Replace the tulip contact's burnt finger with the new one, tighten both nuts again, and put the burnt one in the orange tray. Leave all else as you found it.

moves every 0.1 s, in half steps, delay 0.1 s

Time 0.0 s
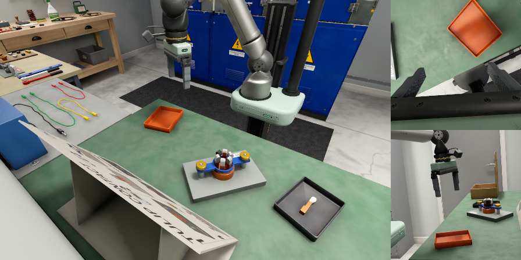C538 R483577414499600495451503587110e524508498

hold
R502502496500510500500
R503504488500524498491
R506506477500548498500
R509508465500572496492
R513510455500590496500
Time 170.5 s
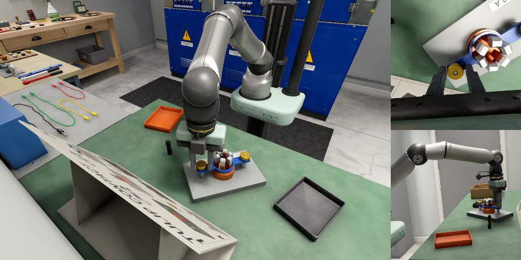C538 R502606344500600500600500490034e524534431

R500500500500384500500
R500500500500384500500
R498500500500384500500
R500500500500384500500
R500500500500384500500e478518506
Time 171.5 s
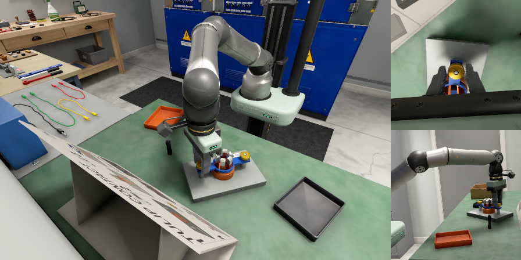C538 R502606344500600500445500584034e514543434

R500500500500456500466
R500502500500480500500
hold
hold
hold
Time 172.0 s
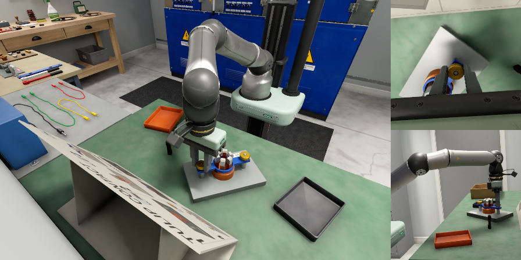C538 R502606344500600500416500555027e512545434

hold
R500500500500550500500
R500500500500600500500
R502500500500616500500
R502500500500616500500e512486499
R500500500500614500500
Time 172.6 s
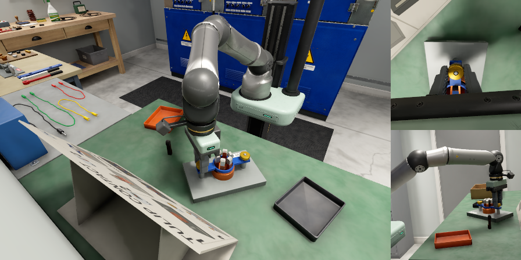C538 R502606344500600500473500596027e514542433

R500500500500616500500
R500500500500616500500
R502500500500616500500
R502500500500616500500e518488495
R500500500500616500500
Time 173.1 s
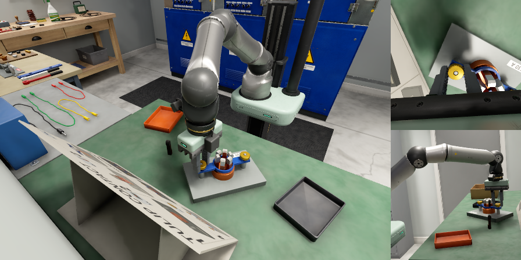C538 R502606344500600500575500566027e519537432

R500500500502616500500
R500500500502616500500
R500500500500616500500e518490495
R500500500500616500500
R500500500500616500500
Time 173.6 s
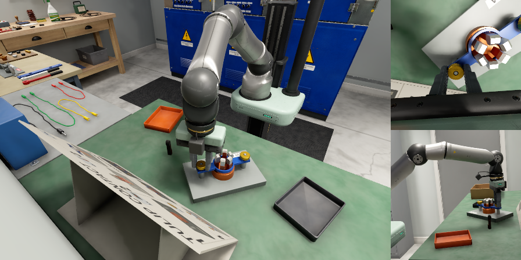C538 R502606344500600500592500461027e524534431

R500500500500616500500
R500500500502616500500
R500500500502616500500e518494493
R500500500500616502500
R500500500500616502500
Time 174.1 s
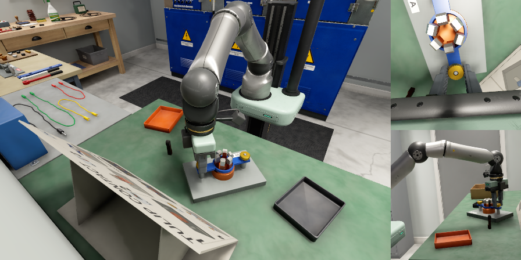C538 R502606344501600500505500400027e530532429

R500500500502616500500
R500500500502616500500
R500500500502616500500e518500493
R500500500500610500500
R500500500500578500500
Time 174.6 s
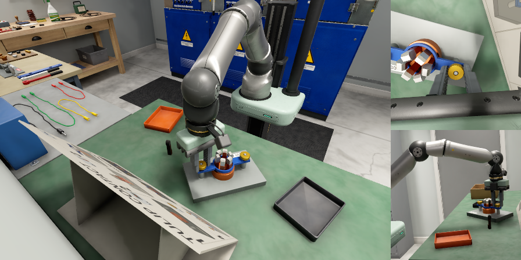C538 R502606344500600500412500452027e536530426

R500500500500544500510
R500500500500520500507
R500500500500496500500
R500500500500450500500
R500500500500406500500
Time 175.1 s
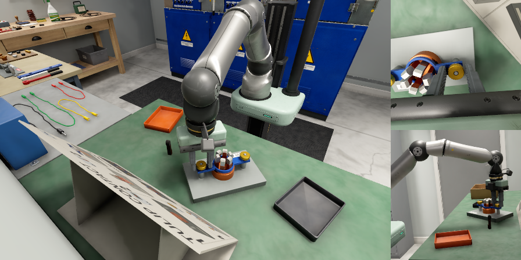C538 R502606344500600500404500472034e538530425

R500500500500388500500
R500500500500384500500
R500500500500384500500e473506510
R500500500500384500500
R498500502500384500500
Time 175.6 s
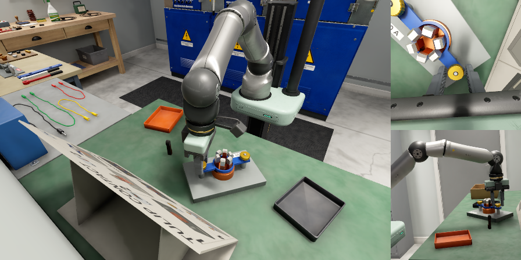C538 R502606344500600500479500402034e533531428

R500500500500384500500
R500502500500384500500
R500502500500384500500
R500500500500384500500e475512508
R502498500500384500500
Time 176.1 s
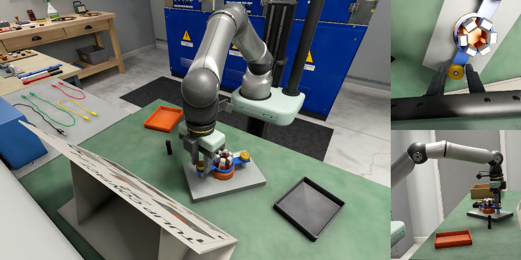C538 R502606344500600500579500439034e527533430

R500500500500384500500
R500500500500386500500
R500500500500384500500
R500500500500384500500e476516506
R500502500500384500500
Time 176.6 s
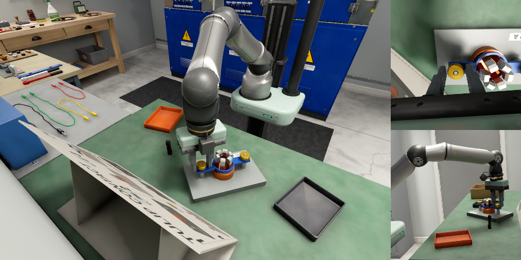C538 R502606344500600500589500545034e521536432

R498500500500384500500
R502500500500384500500
R500500500500388500500
R500500500500410500500
R500500500500436500466e486514503
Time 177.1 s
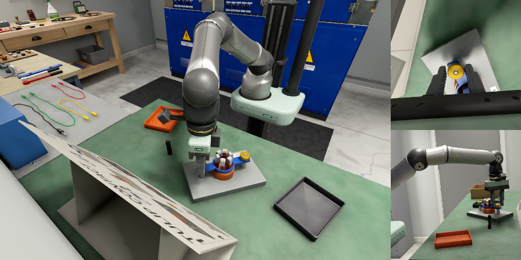C538 R502606344500600500502500600034e516540433

R500500500500464500500
hold
hold
hold
hold
R500500500500546500500
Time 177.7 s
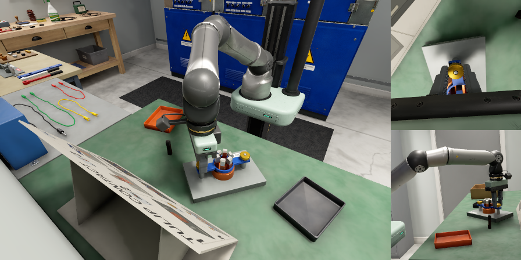C538 R502606344500600500480500598026e514542434

R500500500500590500500
R500502500500604500500
R500502500500604500500
R500500500500604500500
R500500500500604500500e514488497
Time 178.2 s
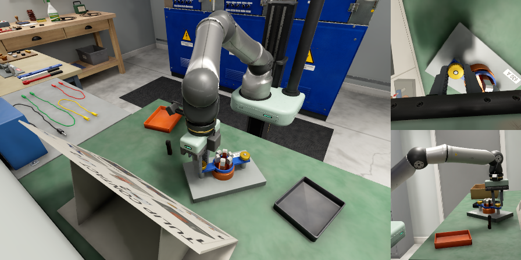C538 R502606344500600500560500580026e518538433

R500500502502606500500
R500500502502606500500
R500500502502604500500
R500500500500604500500
R500500500500604500500e514492495
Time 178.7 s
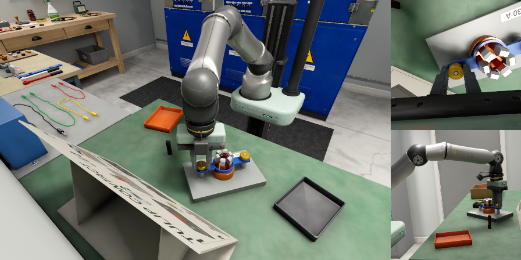C538 R502606344500600500600500491025e523535431

R500500500500604500500
R500500500500604500500
R500500500502604500500
R500500500502606500500
R500500500500606500500
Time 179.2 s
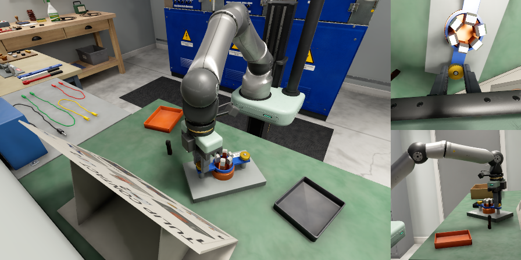C538 R502606344501600500545500411025e528533429

R500500500500604502500e516494495
R500500500502602502500
R500500500500586500500
R500500500500568500500
R500500500500556500500
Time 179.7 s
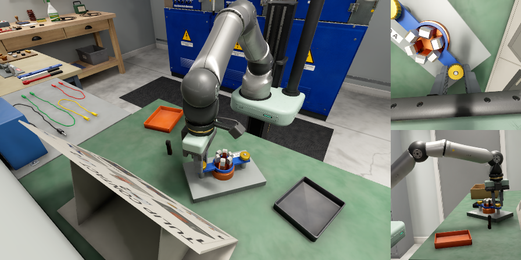C538 R502606344500600500457500410025e533531428

R500500500500546500500
R500500500500536500500
R500500500500528500500
R500500500500518500500
hold
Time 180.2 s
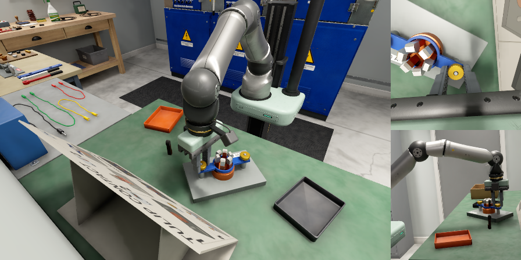C538 R502606344500600500430500428026e535531427

hold
R500500500500504500512
hold
hold
hold
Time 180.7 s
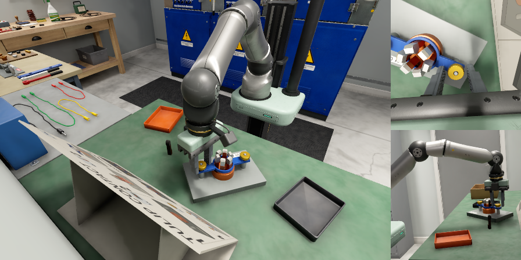C538 R502606344500600500429500430038e535531427

hold
hold
R500484500
R498466502500502500497
R489454515492514501500
R474456530482530501496
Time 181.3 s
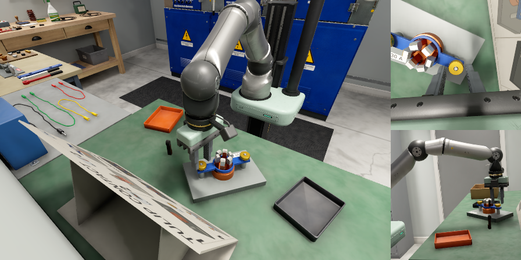C538 R501601345500600499427499431035e536530427

R456476551470548500500
R445506564460564499495
R439516573455570493500
R437516575453568489500e497450592
R441514570455562485500
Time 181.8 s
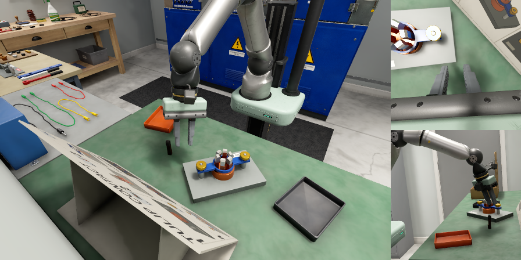C538 R487599361493594466402487482026e538512448

R448512562459554483500
R463510543469538486500
R476506526481522491497
R489502513492512497497
R496502506496506498500
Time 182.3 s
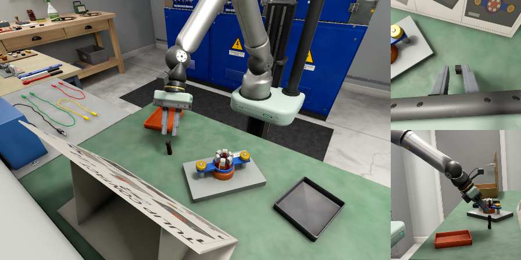C538 R477602374486582444403499523023e534506465

hold
R498500500
hold
hold
R500514500
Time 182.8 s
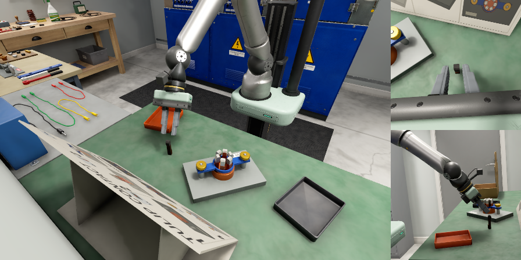C538 R476602374485581443403500525023e534506466

R500526500
R498534500
R500536500
R500530500500502500500
R500518500
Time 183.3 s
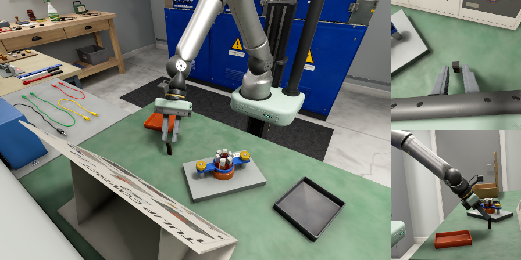C538 R476610374486581443403500525023e530508465

R500508500
hold
hold
R500500500500500500477
hold
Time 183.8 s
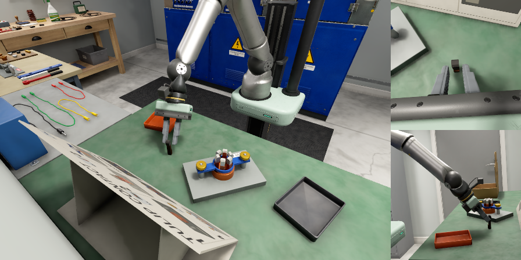C538 R476612374485581443403500526022e529509465

hold
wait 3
R500484500
R500468502502498502500
R497454514509490513500
R494452527518480525500
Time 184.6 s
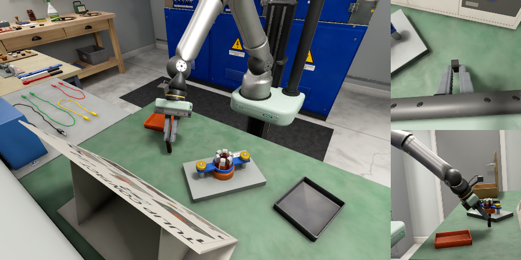C538 R476608374485581444403499525011e531508465

R491468545529466540500
R486488557538456551500
R484498561544454553500
R485500563548452551500
R487502563552452546500
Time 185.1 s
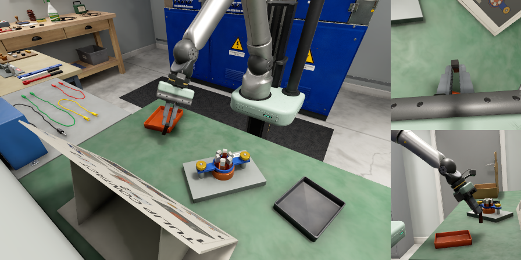C538 R473601387468586461409460486011e545502465

R487504565555452544500e534492496
R487506563557452542500
R485508563559454538500
R487512563563456536500
R487512563564458531500
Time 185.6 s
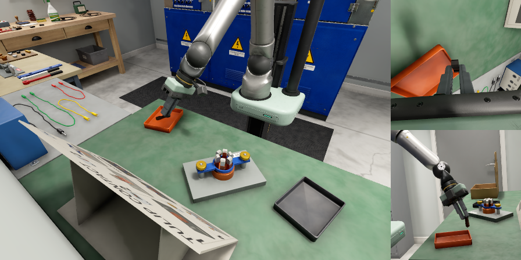C538 R469602405445582486450454427011e554500463

R488510557562462528500
R490510549556468522500
R492508535541478515500
R496506522527486510500
R499504512514492505500
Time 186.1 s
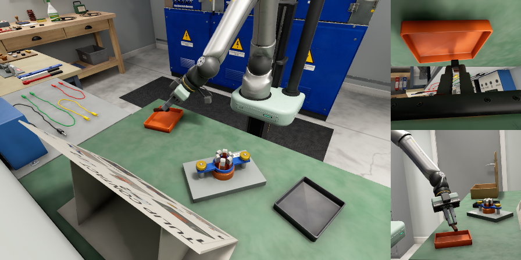C538 R466605419428569505487494401011e557501458

hold
hold
hold
R498502502
R496508502
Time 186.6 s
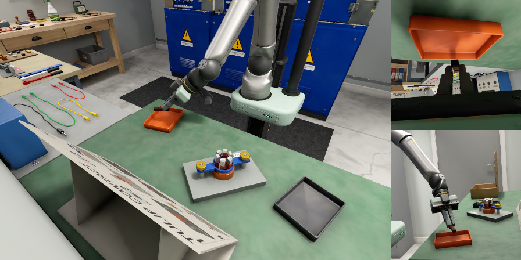C538 R466606421426567507490500400011e557501458

R496518502
R500528500
R502536500
R500540500
R500534500
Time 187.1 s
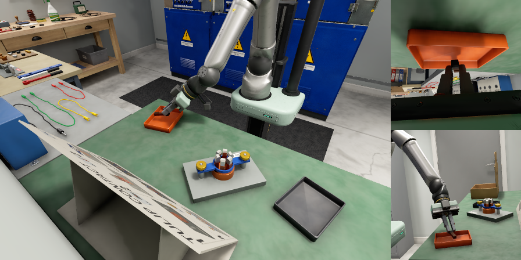C538 R466613421426567507490500400011e556504453

R500520500
R500508500
hold
hold
hold
R500500500500500500519
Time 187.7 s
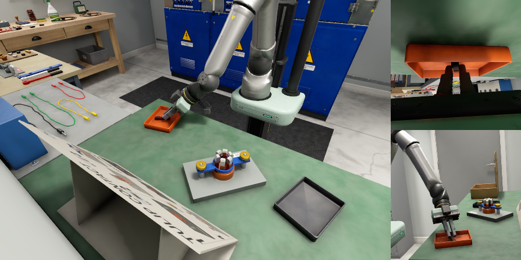C538 R465617421426567507490500400011e554506449

hold
hold
hold
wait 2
R510484499
R516466499500500500505
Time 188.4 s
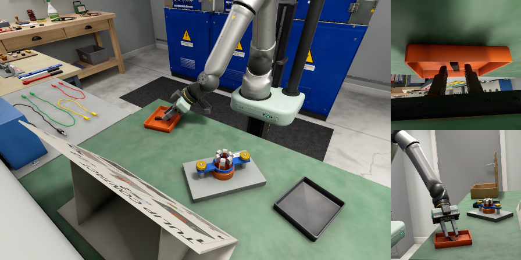C538 R466617421426567507490500400030e554506449

R514440501
R510422501496498494540
R519418511485494481540
R529424518474490470540
R533430518470488468500
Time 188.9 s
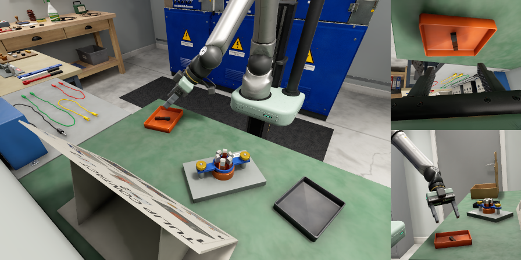C538 R471598423433574499493492401089e560498467

R533438516472488472500
R531446514474490474505
R525456510476492478500
R519466507483492483500
R512482503491494491500
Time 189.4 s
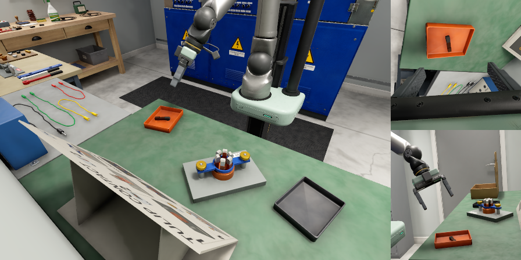C538 R479582427454585473497469405110e569494492

R506494502496498496500
R500500500
R500500500
hold
hold
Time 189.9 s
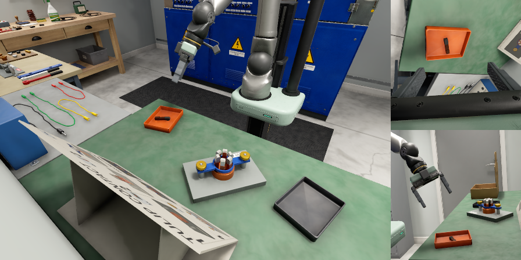C538 R480581427457585470498466406110e571494495

hold
hold
hold
hold
hold
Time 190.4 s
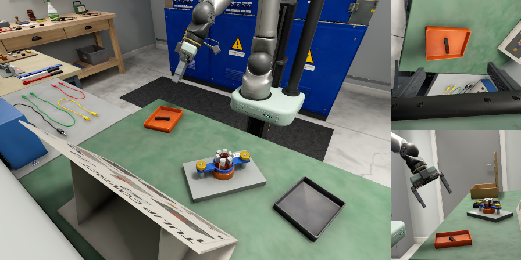C538 R480581427457585470498466406110e571494495

done
